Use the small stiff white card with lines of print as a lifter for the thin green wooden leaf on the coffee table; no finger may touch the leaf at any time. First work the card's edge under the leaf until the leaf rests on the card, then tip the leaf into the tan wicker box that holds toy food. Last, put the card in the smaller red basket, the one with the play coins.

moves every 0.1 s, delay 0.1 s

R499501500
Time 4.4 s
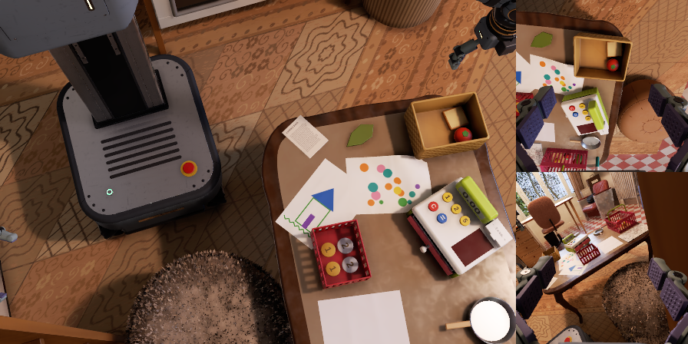C574 R384796287597507478477540411106e318752369 L617800397500600500596500529106e540721410

L497503500501500499500
L492508499503499498500
L484516499506498497500
R499501501 L475524497508497497500
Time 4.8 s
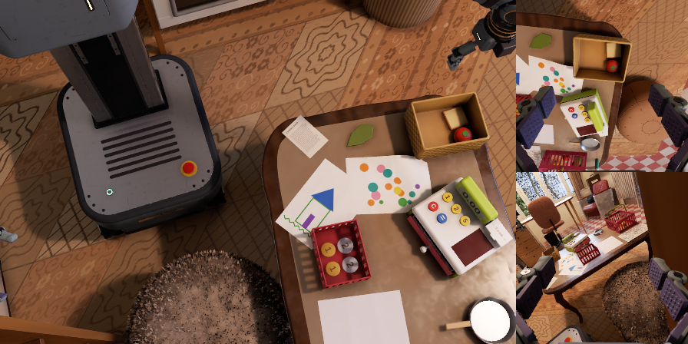C574 R384796287597507478477540411106e318752368 L616801397501600502595498530106e540721412

L465533495509496495500
L455542493510495494500
L446547492509495493500
L440549492506495493500
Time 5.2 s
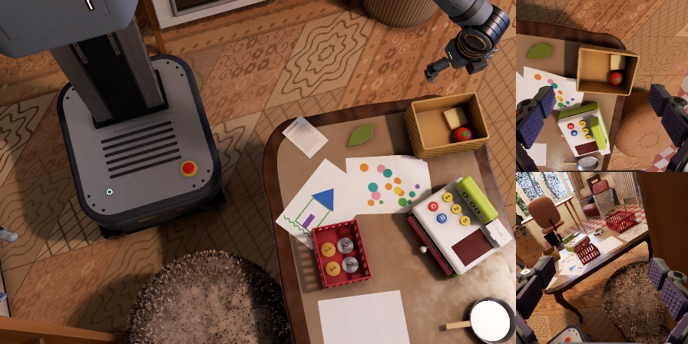C574 R384796287597507478477540411106e318752369 L605812395507599514594488534106e538719422

L438548492503495493500
L437547492500494493500
L436545492497494494500
L435543492494493495500
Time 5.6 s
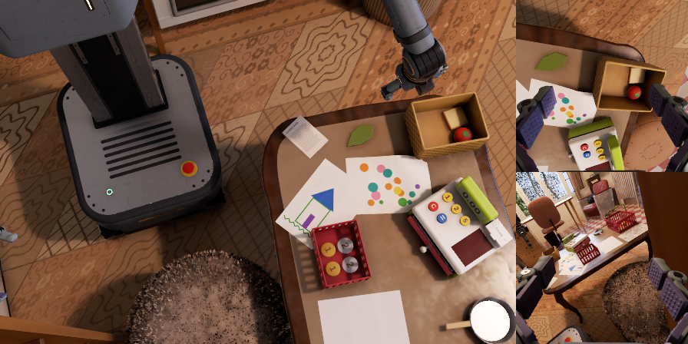C574 R384796287597507478477540411106e318752369 L585828393515597518590479538106e535721429

L433540492492492497500
L432538493490491498500
L430535492488490499500
L429533493487489501500
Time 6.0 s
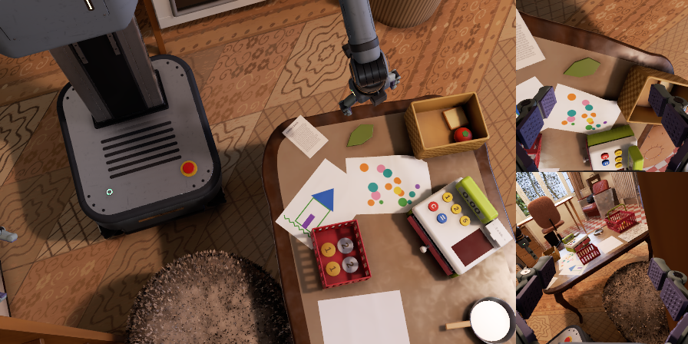C574 R384796287597507478477540411106e318752369 L563840391518598512585479548106e527730436

L429530493486488502500
L431527493485487504500
L437522493485487505500
L443518493486487505500
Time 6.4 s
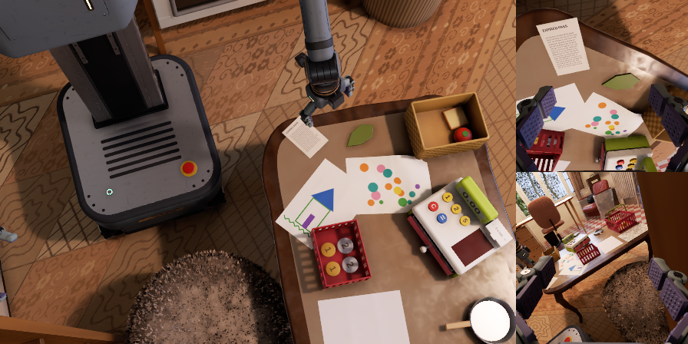C574 R384796287597507478477540411106e318752369 L540850389515599498578489562106e515738444

L458512495490490504500
L475508498494494503500
hold
L498502500
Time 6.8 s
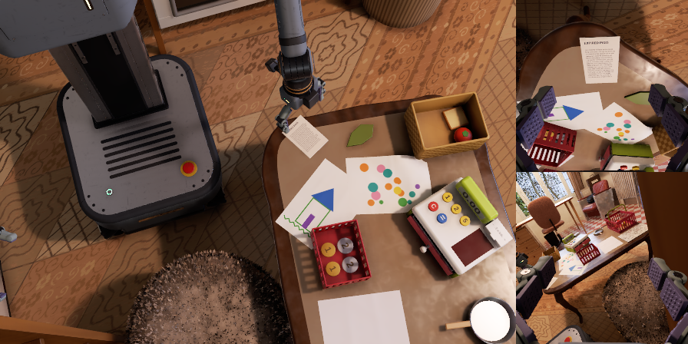C574 R384796287597507478477540411106e318752369 L527854387512599489571499571106e505742449

hold
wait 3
L500502500
hold
hold
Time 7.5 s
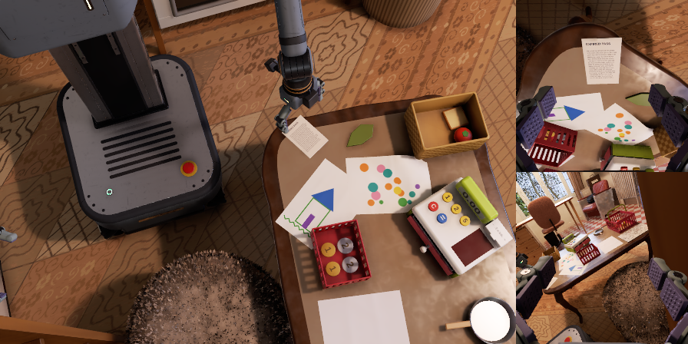C574 R384796287597507478477540411106e318752369 L527854387511599489571500571106e505742449

L500502500
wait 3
R500502500 L500502501
R500507500e498504500 L500507501e503503501
R500515500e498512500 L500515501e503511501
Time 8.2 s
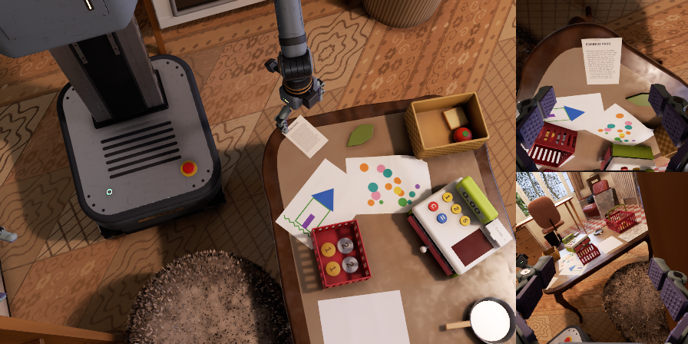C574 R384796287597507478477540411106e318752369 L527854387511599489571500570106e504742449

R500523500e498520500 L500524500e503519501
R500527500e497524500 L500527500e503523501
R500524500e497522500 L500524500e504520501
R499516500e497514500 L500516500e504512501
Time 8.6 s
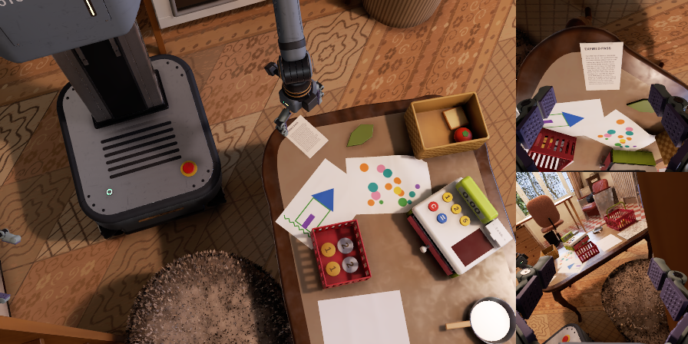C574 R384802287597507478477540411106e318758368 L527860387511599489571500570106e504748449

hold
R499503501
R500502501
hold
hold
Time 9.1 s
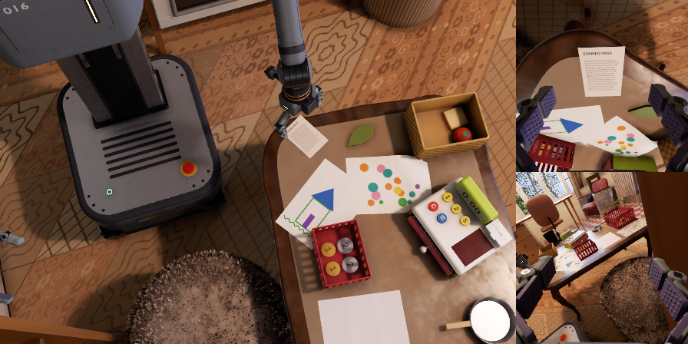C574 R384805287597507478477540411106e318762368 L527864387511599489571500570106e504751449

hold
L509506492500500500460
L518510483500500500460
L528515473500500500460
L532518468
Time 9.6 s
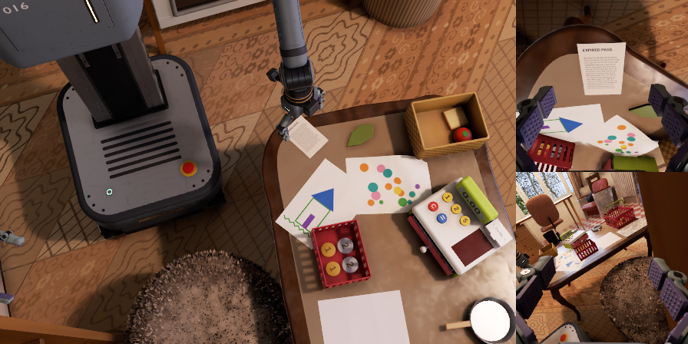C574 R384805287597507478477540411106e318762369 L529865385511599489571500570105e504753447

L533521467500500500460
L531523470500499499460
L522525479500499499469
L512525488
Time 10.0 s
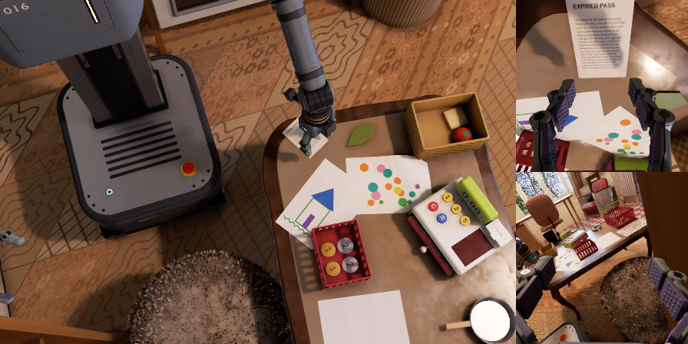C574 R384805287597507478477540411106e318762369 L540871375511599489571500570061e504763435

L500519500
L491511509
L486504514
L483503518500500500500
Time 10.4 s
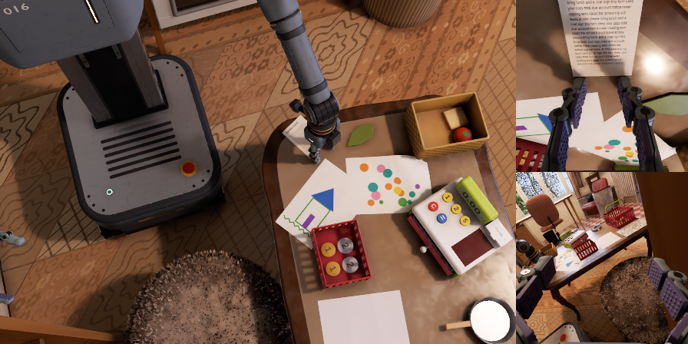C574 R384805287597507478477541411106e318762369 L542877372511599489570500571040e502767428

L483503518
L483503517
L483503517
L484502517
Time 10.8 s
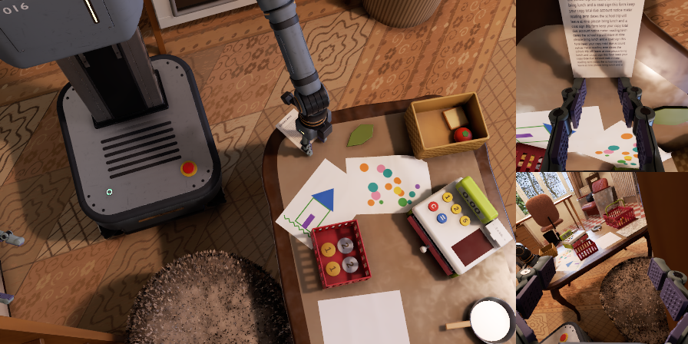C574 R384805287597507478477540411106e318762369 L537877378512599488570500571040e500766434

L489499512
L495495506
L500494501
hold
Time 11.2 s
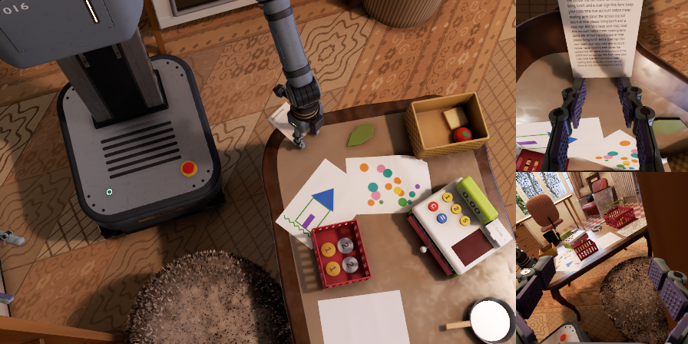C574 R384805287597507478477540411106e318762369 L532877382511599489570500571040e499764438

hold
hold
hold
L490499510500500500540
L479497520501500501540
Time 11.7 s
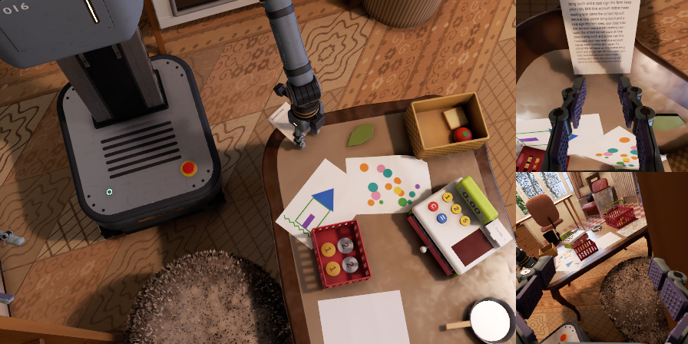C574 R384805287597507478477540411106e318762369 L533875382511599489570500571040e499763439

L467497532501500501540
L462499537501500501540
L462502538500500501535
L466504534
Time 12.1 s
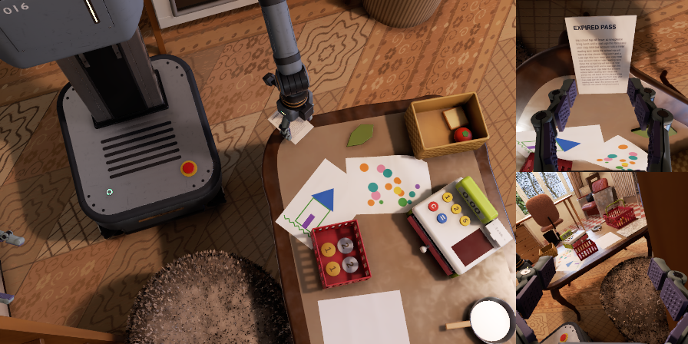C574 R384805287597507478477540411106e318762369 L524874390511599490570499571070e496759446

L477504523
L487503512
hold
hold
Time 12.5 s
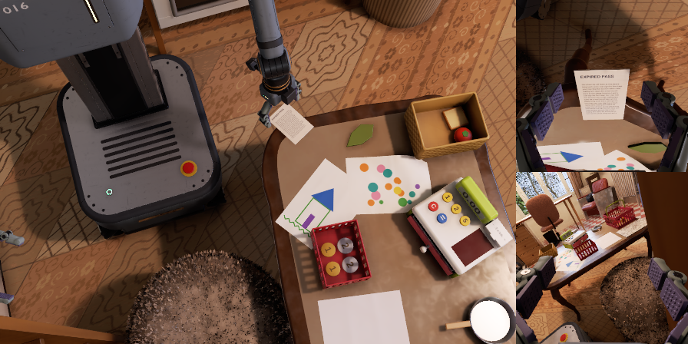C574 R384805287597507478477540411106e318762369 L516875399510599490570500571092e491756451

hold
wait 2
L501508501
L501514501
L500519501
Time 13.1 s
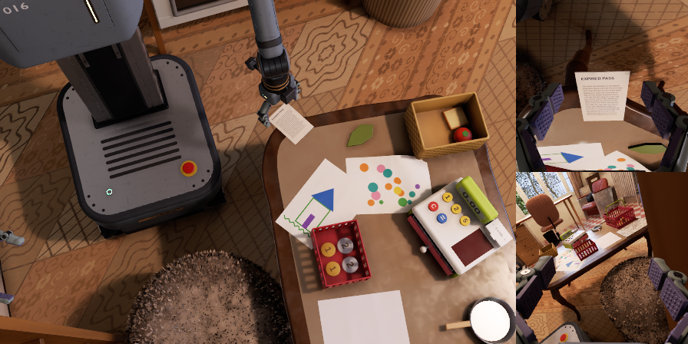C574 R384805287597507478477540411106e318762369 L515875399510599490571500571092e491756451

L500518500
L500513500
hold
hold
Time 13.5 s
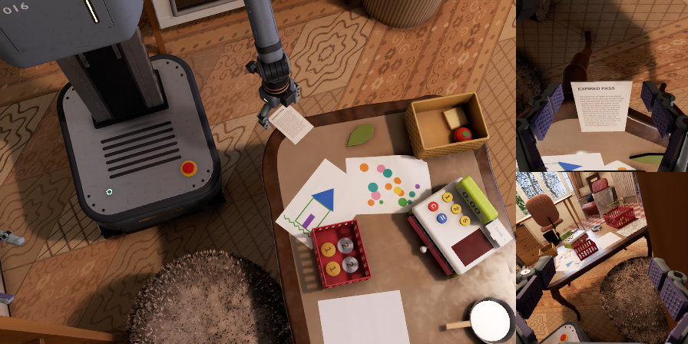C574 R384805287597507478477540411106e318762369 L515881399510599490570500571092e489760448

hold
hold
L500502500500500500469
hold
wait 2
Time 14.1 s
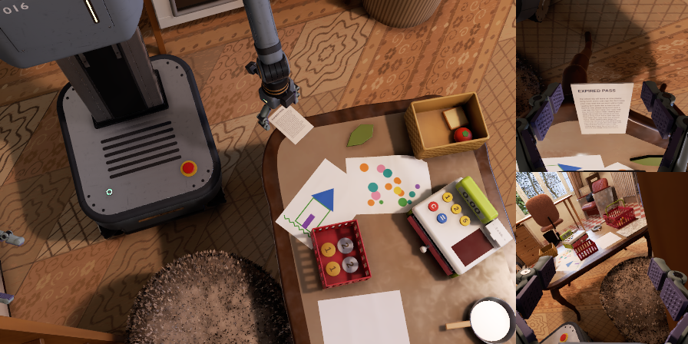C574 R384805287597507478477540411106e318762369 L515881399510599490570500571091e488761448

hold
hold
hold
hold
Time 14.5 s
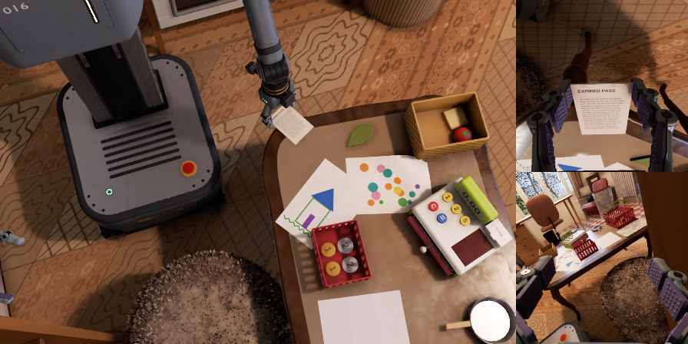C574 R384805287597507478477540411106e318762369 L515881399510599490570500571069e488761448

L502493500500500500492
L503479500
L512467496500504500500
L526464490500510500500
L544470482500516500500
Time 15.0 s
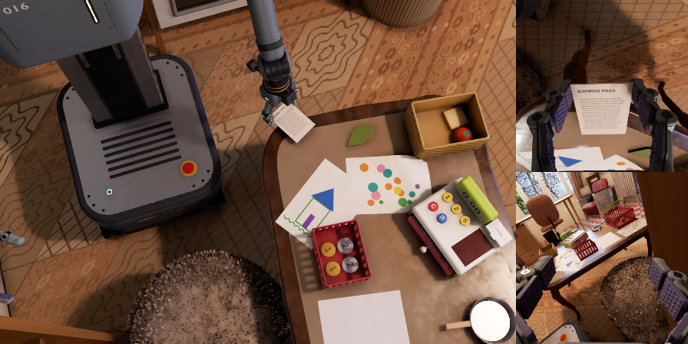C574 R384805287597507478477540411106e318762369 L516876399510599490571500571069e491757451

L559479476500521500500
L568487472500523500500
L571490472500524500500
L569492472500524499500
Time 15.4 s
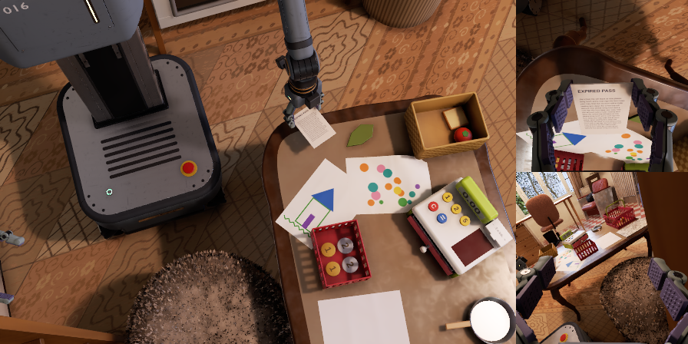C574 R384805287597507478477540411106e318762369 L533867392507599488584500554069e507751447

L567492474500523499500
L562492475500522499500
L557493478500520499500
L543495483500515499500
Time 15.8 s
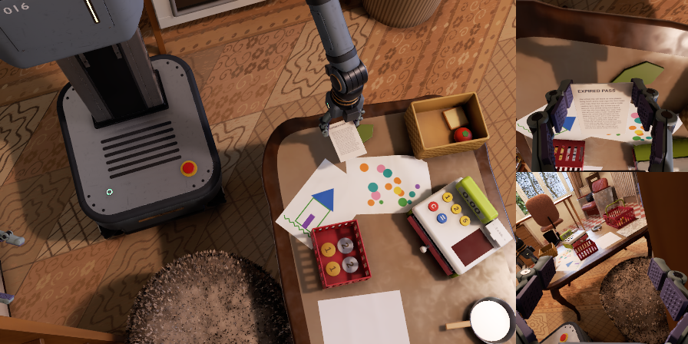C574 R384805287597507478477540411106e318762369 L555864383504599487595500531069e516752436

L526498490500509499500
hold
hold
hold
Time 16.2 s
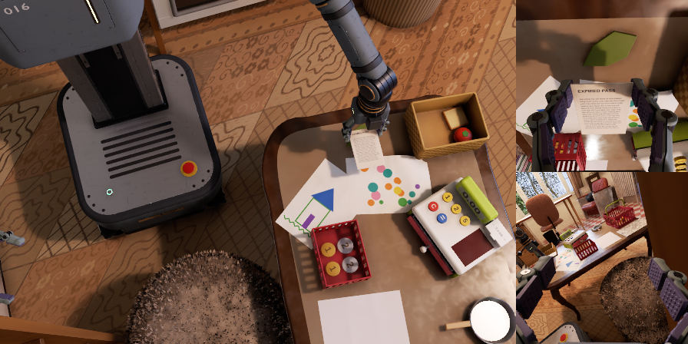C574 R384805287597507478477540411106e318762369 L566863378502599487598500518069e519755428

hold
L495494506509499502500
L492488512518497504500
L489481517526496506500
